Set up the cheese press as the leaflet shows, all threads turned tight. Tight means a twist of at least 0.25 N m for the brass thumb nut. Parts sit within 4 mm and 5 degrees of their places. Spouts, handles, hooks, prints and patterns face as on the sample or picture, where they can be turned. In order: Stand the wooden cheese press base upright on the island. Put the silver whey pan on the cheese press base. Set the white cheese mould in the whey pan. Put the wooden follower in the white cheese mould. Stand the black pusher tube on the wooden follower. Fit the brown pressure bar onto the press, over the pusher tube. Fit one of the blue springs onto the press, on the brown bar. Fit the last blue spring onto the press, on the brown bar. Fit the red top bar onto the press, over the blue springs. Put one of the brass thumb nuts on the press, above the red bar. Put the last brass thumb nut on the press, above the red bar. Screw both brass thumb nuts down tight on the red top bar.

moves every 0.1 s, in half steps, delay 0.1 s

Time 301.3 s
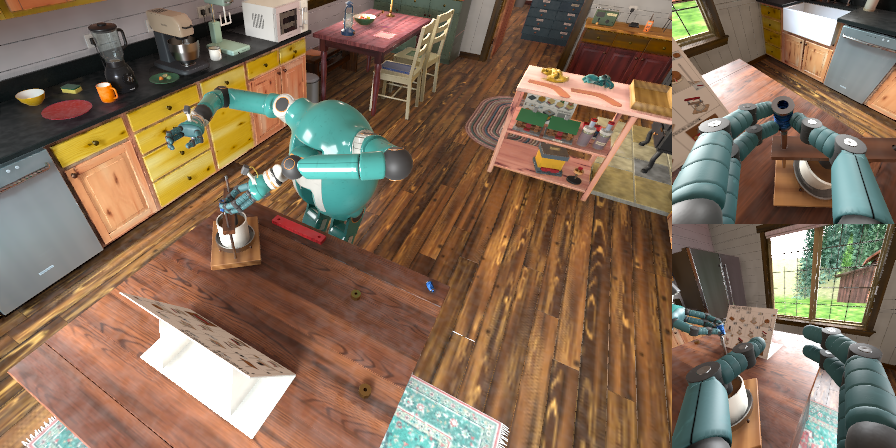C542 R375664521497499400400498503040t500471646i512528647m488528647e375679653 L424680463414547479479505598012t500515645i512483647m488487647e548642469

L500512500
L500500500500500500500t500481491i500518492m500516493
L500498500500500498500t500479490i500520491m500517492
hold
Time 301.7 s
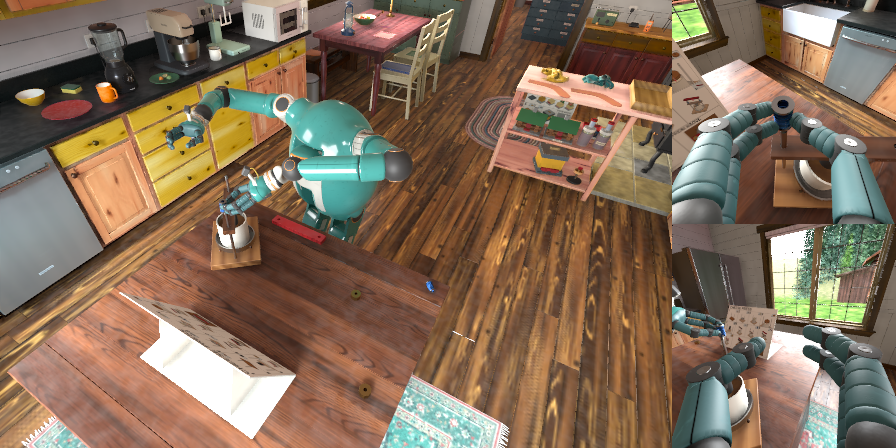C542 R375664521497499400400498503040t500471646i512528647m488528647e375679653 L424681464414546479479505598012t500515645i512483646m488487647e548643469

Li500519492
hold
hold
L499500498t500481491m500516493
L499500498500498498500t500484494i500516494m500513495
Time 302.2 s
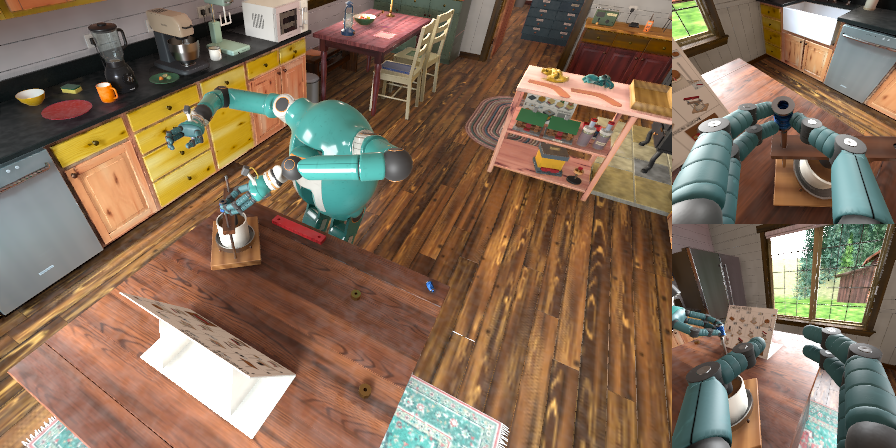C542 R375664521497499400400498503040t500471646i512528647m488528647e375679653 L424681464414547479479505598012t500515645i512483646m488487647e548643469

Lt500484493
L502502499500500500500
hold
L504502499
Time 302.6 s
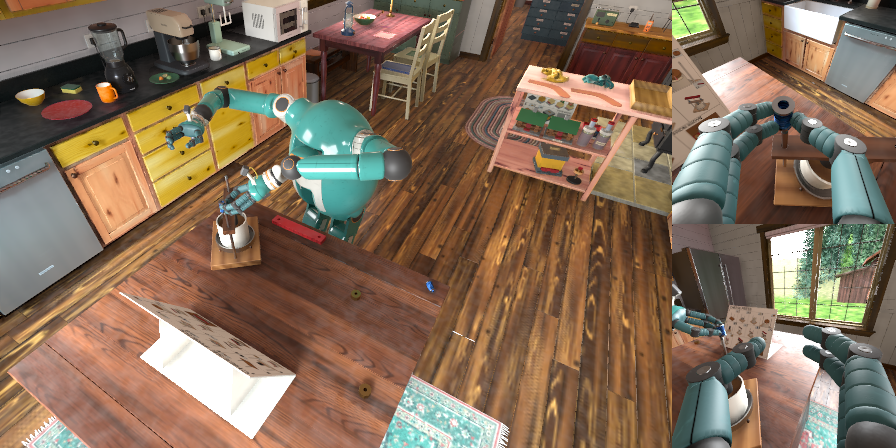C542 R375664521497499400400498503040t500471646i512528647m488528647e375679653 L424681463415547478478506597013t500515645i512483646m488487647e548642469

L504500501
L501500502
L499500504
L497500505
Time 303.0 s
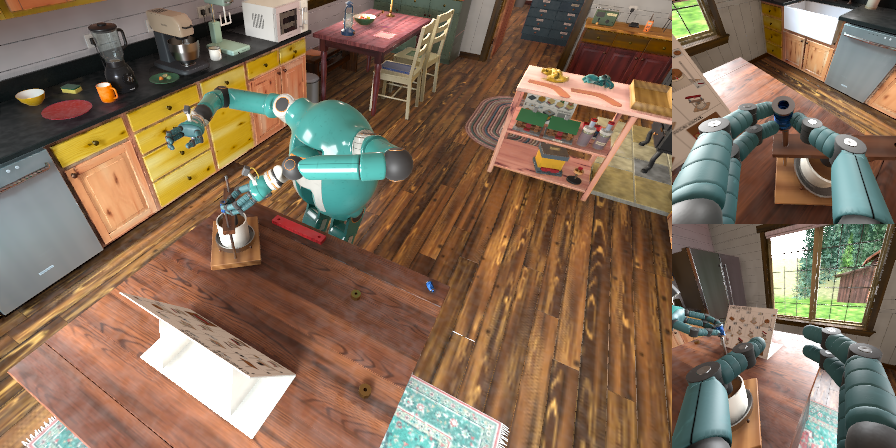C542 R375664521497499400400498503040t500471646i512528647m488528647e375679653 L425681463415547478478505597013t500515645i512483646m488487647e549642469

hold
L496500499
hold
L499502498
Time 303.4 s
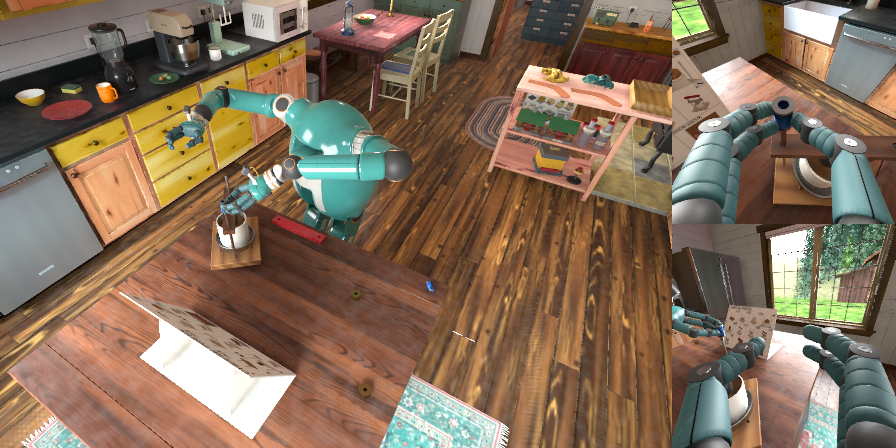C542 R375664521497499400400498503040t500471646i512528647m488528647e375679653 L424681464415547478478505597013t500515645i512483646m488487647e548642469

hold
hold
L500502498t500481491i500517493m500515493
Lt500479490i500519492m500517493
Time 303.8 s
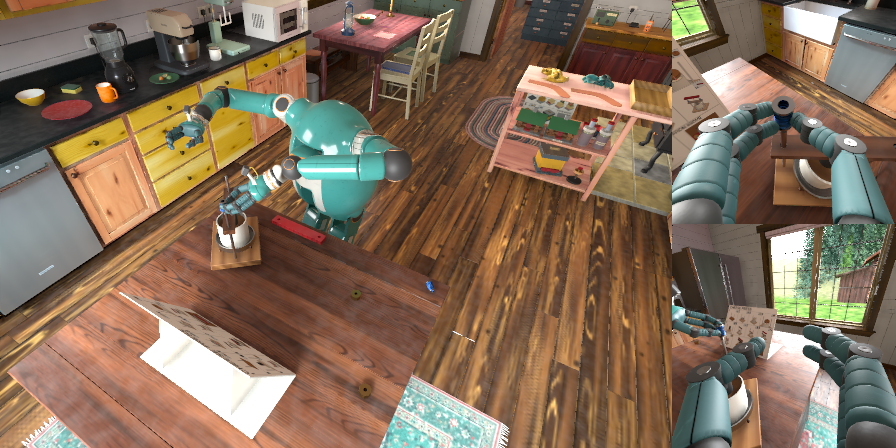C542 R375664521497499400400498503040t500471646i512528647m488528647e375679653 L424681464415547478478505597013t500515645i512483646m488488647e548643469

Lt500476488i500521491m500519492
hold
Lt500477488
hold
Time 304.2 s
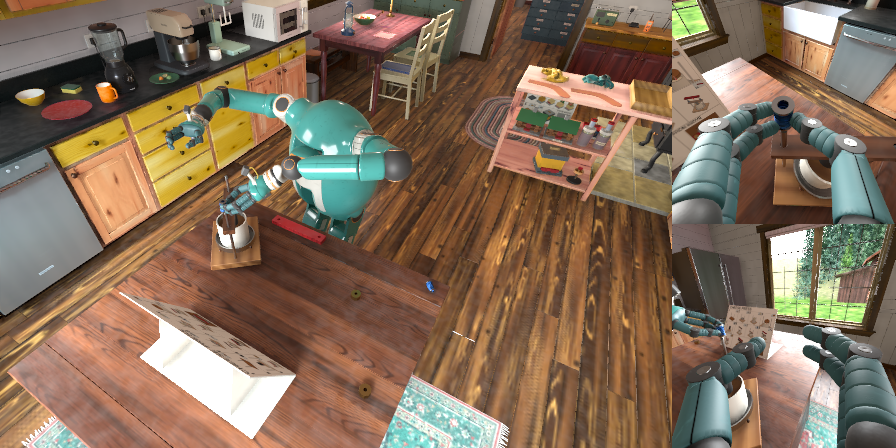C542 R375664521497499400400498503040t500471646i512528647m488528647e375679653 L424681464415547478478505597012t500515645i512483646m488488647e548643469

L500504498
L500510498
L500514500
L500500500500500500500
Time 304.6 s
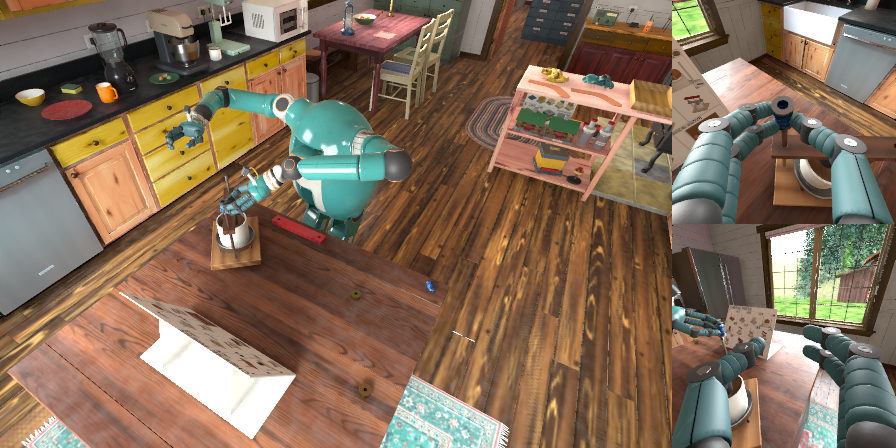C542 R375664521497499400400498503040t500471646i512528647m488528647e375679653 L424681464414547478478506597012t500514645i512483646m488488647e548643469

L500498498
hold
hold
hold
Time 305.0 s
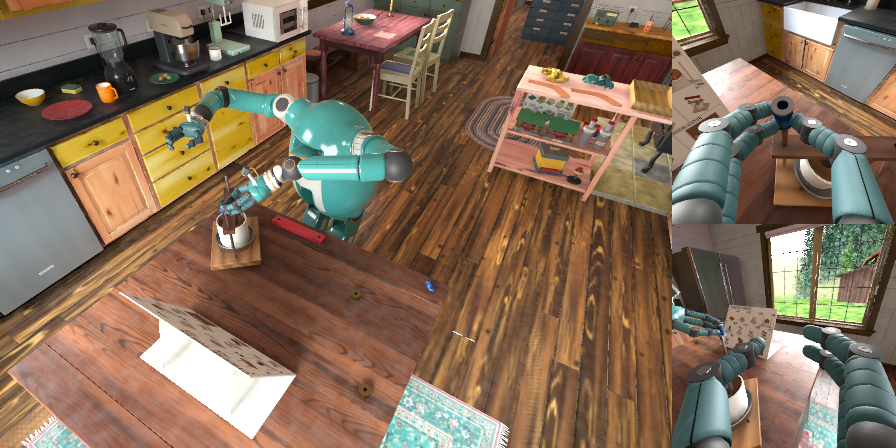C542 R375664521497499400400498503040t500471646i512528647m488528647e375679653 L424681463414547478478505597012t500514645i512483646m488488647e549643469

hold
L496500499t500479490i500520491
L494500499502500499500t500485494i500516494m500514494
L499502498
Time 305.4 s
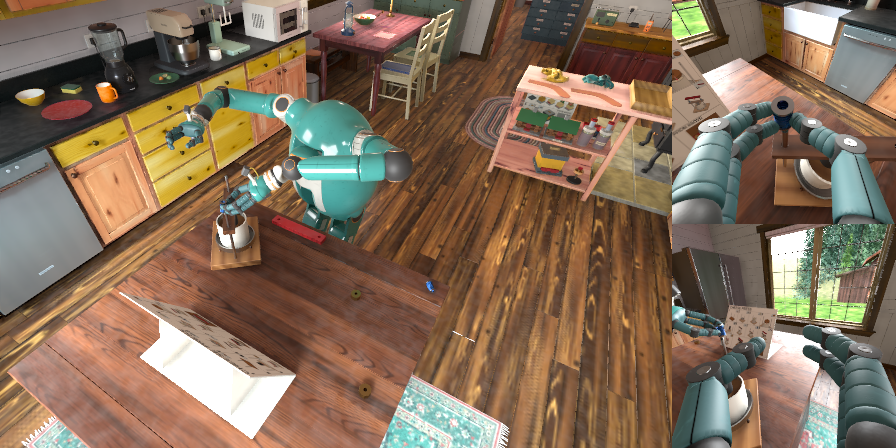C542 R375664521497499400400498503040t500471646i512528647m488528647e375679653 L424681463414547478478506597012t500514645i512483646m488488647e548643469

L502502499500500500500
L506502499t500484493
L506502499
L503502503
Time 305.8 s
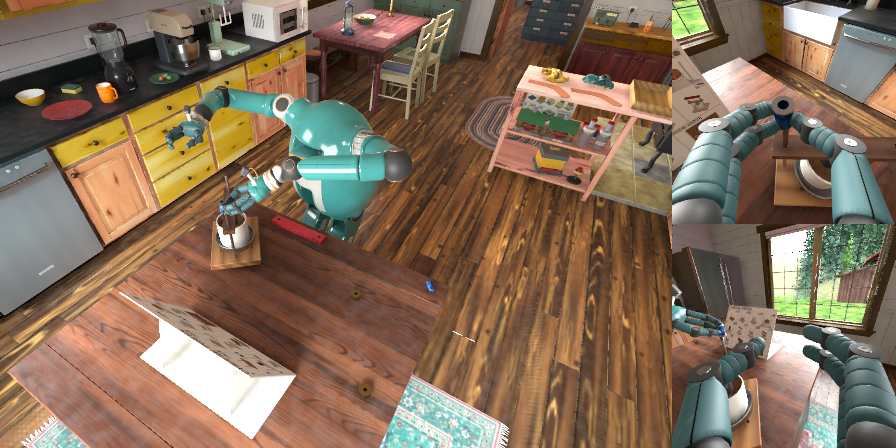C542 R375664521497499400400498503040t500471646i512528647m488528647e375679653 L425681463415547478478505597012t500515645i512483646m488488647e549643469

L503500505
L501500506t500483492m500514493
L499500506t500484493m500513494
L497500505
